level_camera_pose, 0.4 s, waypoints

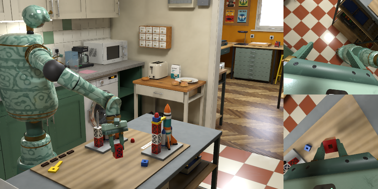R -110 612 1260, 14 96 -24, -88 1 -48, 35. L -609 489 2229, 50 87 -4, -8 0 -100, 110. Base. Camera 759, 0 27 96, 100 0 0
R473653565514596476412501452035 L348622807550587496492500400110 B500500500

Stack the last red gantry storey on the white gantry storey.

R460634593502596474400500494000
